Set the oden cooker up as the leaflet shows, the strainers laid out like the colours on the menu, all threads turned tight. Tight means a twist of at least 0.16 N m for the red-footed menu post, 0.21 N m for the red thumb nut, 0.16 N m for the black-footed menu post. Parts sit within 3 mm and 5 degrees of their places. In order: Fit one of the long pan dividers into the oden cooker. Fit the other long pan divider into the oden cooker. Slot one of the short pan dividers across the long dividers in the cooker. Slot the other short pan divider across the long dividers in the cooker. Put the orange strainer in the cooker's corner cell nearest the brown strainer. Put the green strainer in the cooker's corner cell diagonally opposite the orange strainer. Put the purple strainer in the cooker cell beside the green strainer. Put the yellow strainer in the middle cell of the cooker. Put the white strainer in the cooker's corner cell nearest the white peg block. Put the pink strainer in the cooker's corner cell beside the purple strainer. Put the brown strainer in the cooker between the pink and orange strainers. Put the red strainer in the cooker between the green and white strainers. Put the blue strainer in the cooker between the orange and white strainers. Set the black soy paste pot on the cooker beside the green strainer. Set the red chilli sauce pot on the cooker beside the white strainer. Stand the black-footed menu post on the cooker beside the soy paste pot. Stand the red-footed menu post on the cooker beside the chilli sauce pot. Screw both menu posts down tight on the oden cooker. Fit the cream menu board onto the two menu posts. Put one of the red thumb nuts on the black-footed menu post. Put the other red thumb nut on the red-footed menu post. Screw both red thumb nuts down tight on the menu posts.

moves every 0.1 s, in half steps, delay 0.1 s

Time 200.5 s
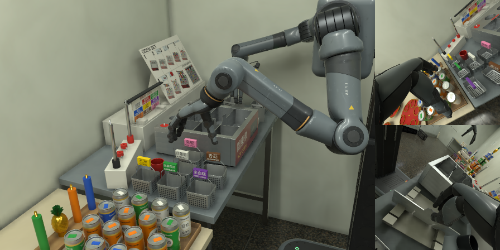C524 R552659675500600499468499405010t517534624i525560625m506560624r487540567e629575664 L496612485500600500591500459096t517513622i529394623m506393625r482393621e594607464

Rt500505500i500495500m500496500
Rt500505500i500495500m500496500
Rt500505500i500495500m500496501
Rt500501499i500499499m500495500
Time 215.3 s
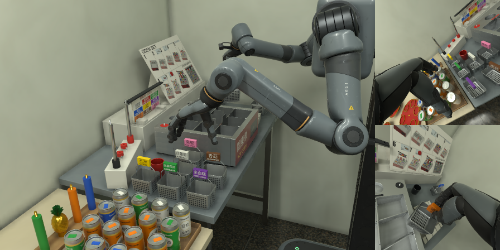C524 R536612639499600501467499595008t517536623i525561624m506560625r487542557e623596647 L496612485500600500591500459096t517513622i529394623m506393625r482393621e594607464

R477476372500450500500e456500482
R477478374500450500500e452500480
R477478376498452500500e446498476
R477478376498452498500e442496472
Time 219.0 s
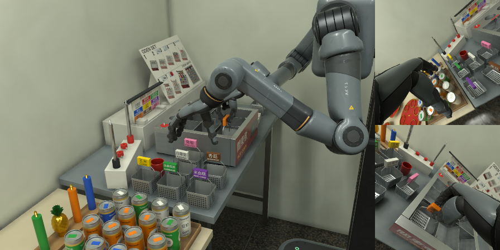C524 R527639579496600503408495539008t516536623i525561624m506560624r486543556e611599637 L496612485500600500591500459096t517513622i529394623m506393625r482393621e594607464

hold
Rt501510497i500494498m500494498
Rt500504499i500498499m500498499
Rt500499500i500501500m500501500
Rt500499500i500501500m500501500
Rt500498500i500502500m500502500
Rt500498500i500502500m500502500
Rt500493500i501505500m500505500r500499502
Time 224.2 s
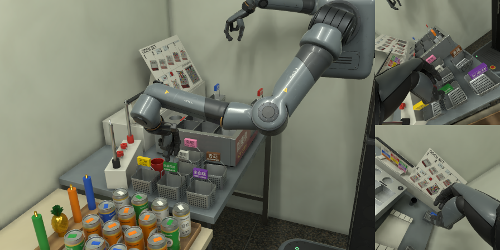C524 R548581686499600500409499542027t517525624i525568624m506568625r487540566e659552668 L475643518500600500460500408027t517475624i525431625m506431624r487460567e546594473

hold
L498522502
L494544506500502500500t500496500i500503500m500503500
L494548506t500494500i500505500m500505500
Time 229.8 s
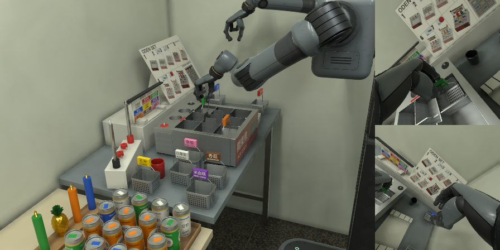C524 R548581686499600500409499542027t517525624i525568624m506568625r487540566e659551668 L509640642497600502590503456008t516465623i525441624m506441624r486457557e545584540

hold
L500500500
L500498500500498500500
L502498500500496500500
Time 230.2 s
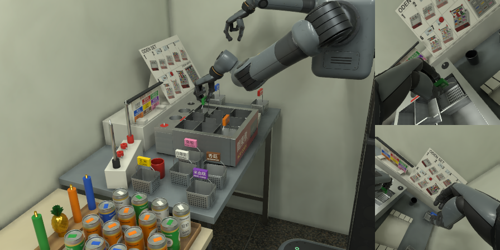C524 R548581686499600500409499542027t517525624i525568624m506568625r487540566e659551668 L509639642497600502590503456008t516465623i525441624m506441624r486457557e545584540

L502498502502496500500e496492504
L502500502e490488504
L500502500500498500500e492490502
L500504500e496494502
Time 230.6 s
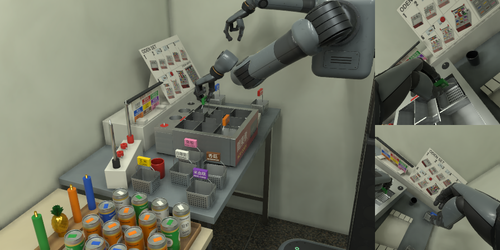C524 R548581686499600500409499542027t517525624i525568624m506568625r487540566e659551668 L510639642497600502591503458008t516465623i525441624m506441624r486457557e543582540

Le500498502
hold
hold
L500500500
Lt503486495
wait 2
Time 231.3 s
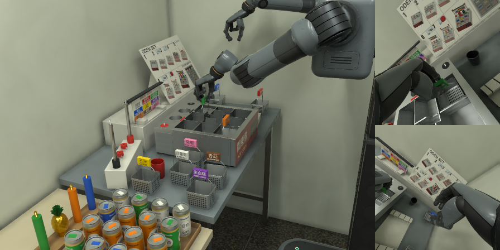C524 R548581686499600500409499542027t517525624i525568624m506568625r487540566e659551668 L509640642497600502591503459008t516466623i525441624m506440624r486457557e543582540

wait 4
Lt503490497i500505498m500505498
Lt501497499i500502499m500502499
L502502500t500501500i500499500m500499500
Lt500501500i500499500m500499500
Lt500502500i500498500m500498500
Lt500502500i500498500m500498500
Lt500506500i501493500m500494500r500501502
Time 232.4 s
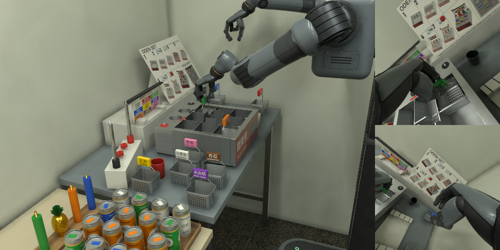C524 R548581686499600500409499542027t517525624i525568624m506568625r487540566e659551668 L510640642497600502591503459013t516468623i525439624m506438624r486457557e543582540

Lt501506500i501493500m500494500r500501505
Lt501505500r500501505
Lr500501505
Lm500499500r500501505
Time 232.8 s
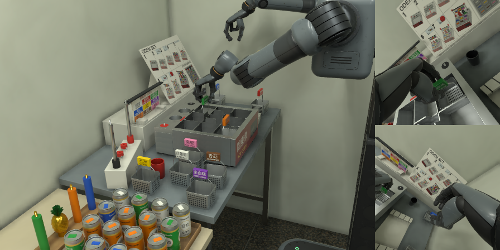C524 R548581686499600500409499542027t517525624i525568624m506568625r487540566e659551668 L510640642497600502591503459025t517474623i525432624m506432624r487458562e543582540

Lr500501504
hold
hold
Lr500500501
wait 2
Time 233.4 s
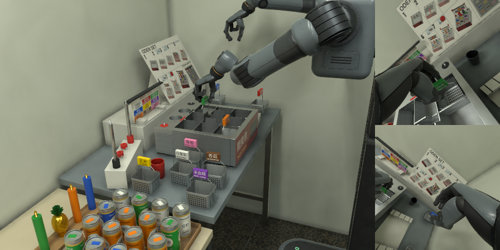C524 R548581686499600500409499542027t517525624i525568624m506568625r487540566e659551668 L510640642497600502591503459026t517475623i525432624m506431624r487460567e543582540

L500466492500504500500
L498438478500508500500
L496448440498520500500
L493470400498532498500e443514378
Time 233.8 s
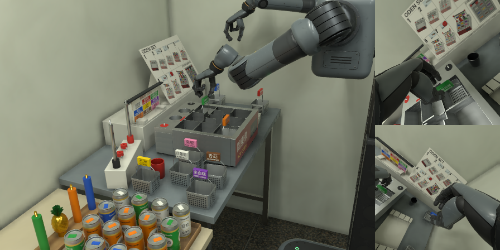C524 R548582686499600500409499542027t517525624i525568624m506568625r487540566e659551668 L509630636497600502587503452027t517475623i525432624m506431624r487459567e537582531

L491494376498538498500e449512354
L489508372498540498500e465504350
L491514372498542498500e479492352
L493512376498542498500e489478356
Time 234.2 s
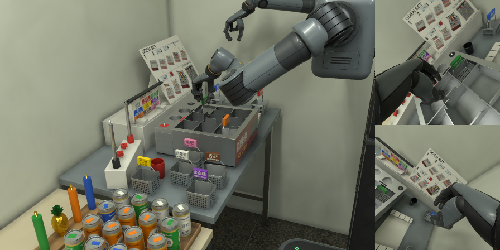C524 R547581686499600500409499542027t517525624i525568624m506568625r487540566e659551668 L507630609497600502569503428027t517475623i525432624m506431624r487459567e529583499

L493514376498542498500e497462364
L491514374498542498500
L489514372498542498500
L489514372498540498500
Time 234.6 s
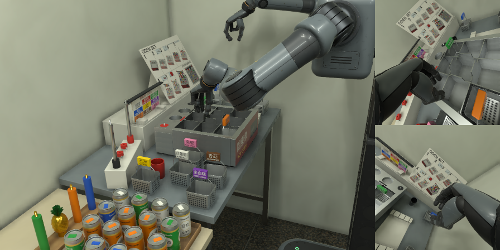C524 R548581686499600500409499542027t517525624i525568624m506568625r487540566e659551668 L505633582498600501543502410027t517475623i525432624m506431624r487459567e530573470

L491512374500540498500
L489512374500540498500
L487512376498540498500
L487512380498538498500
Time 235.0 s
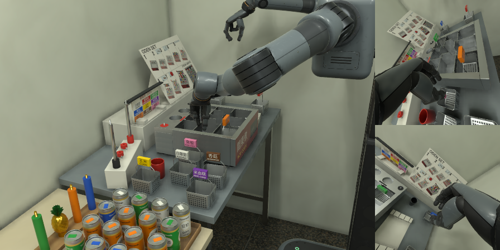C524 R548581686499600500409499542027t517525624i525568624m506568625r487540566e659551668 L503636554498600501513501401027t517475623i525432624m506431624r487459567e534553453

L487510380498536498500
L487510382498536498500
L489512382498538498500
L489512378498540498500
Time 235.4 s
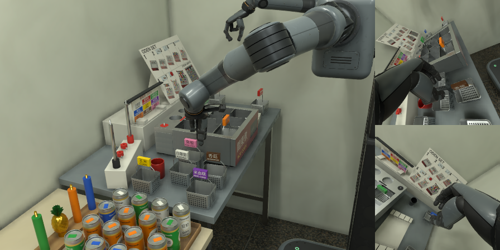C524 R548581686499600500409499542027t517525624i525568624m506568625r487540566e659551668 L501638528499600500484500401027t517475623i525432624m506431624r487459567e539541446

L491510386500538498500
L491512396500534498500
L494518428498524498500
L496522462498512498500
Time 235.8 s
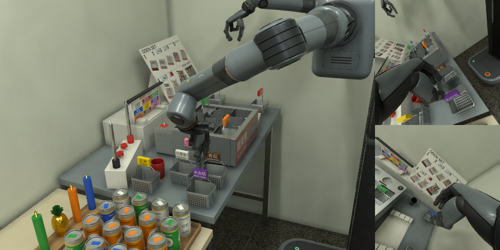C524 R548581686499600500409499542027t517525624i525568624m506568625r487540566e659551668 L500641507500600500461500408027t517475623i525432624m506431624r487459567e543541443

L498518488
hold
hold
hold
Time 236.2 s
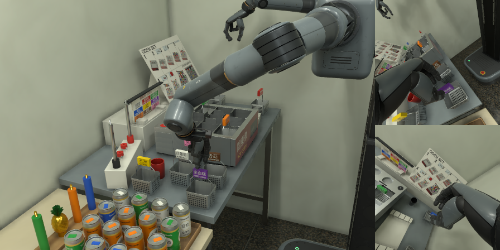C524 R548581686499600500409499542027t517525624i525568624m506568625r487540566e659551668 L499643506500600500459500409027t517475623i525432624m506431624r487459567e542542443

L500522502500502500500
L500546506500504500500t500498500i500502500m500503500e484524514
L500552504t500496500i500504500m500505500e486530514
L498542502i500504500m500505500e492528510
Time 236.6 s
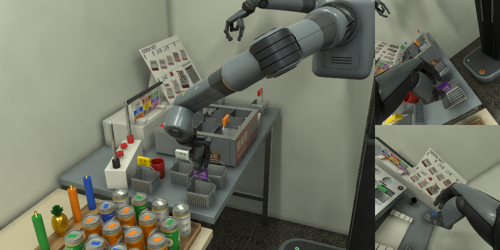C524 R548581686499600500409499542027t517525624i525568624m506568625r487540566e659551668 L499651507500600500458500409023t517473623i525433625m506434625r487459567e540547446

L502526500t500497500i500504500m500505500
Lt500497500i500505500m500505500
L500498498500500502500t500497500m500505500
Lt500497500i500505500m500505500
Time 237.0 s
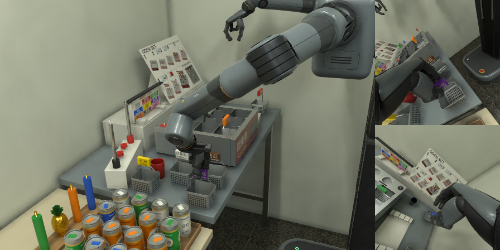C524 R548581686499600500409499542027t517525624i525568624m506568625r487540566e659551668 L499654507500600500458500409013t517469623i525439625m506440625r487459567e540549446

Lt500497500i500505500m500505500
Lt500501500i500505500m500500499
Lt500497499i500501499m500502499
Lt501491497i500503498m500504498r500500498
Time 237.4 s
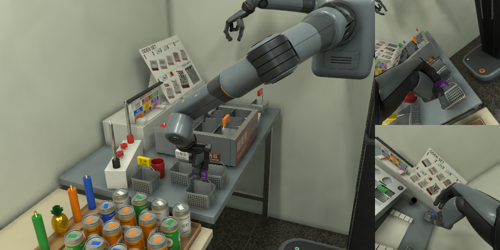C524 R548581686499600500409499542027t517525624i525568624m506568625r487540566e659551668 L499654507500600500458500409011t517470624i524443625m506442624r487459567e540549446

L500494500t502484495i500505497m500507497r500500497
L500464500t502484496i499507498m500507497r500500497
L500426500m500507497r500500497
L500394500t501486496r500500497
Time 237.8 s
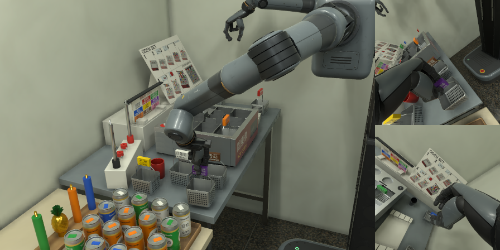C524 R547581686500600500409499542027t517525624i525568624m506568625r487540566e659551668 L499646506500600500458500409008t517467623i525442625m506443624r487459563e541544444

L500374502m500508496r500500497
L500368504r500500497
L502372510500498498500
L506380532502488498500r500499497
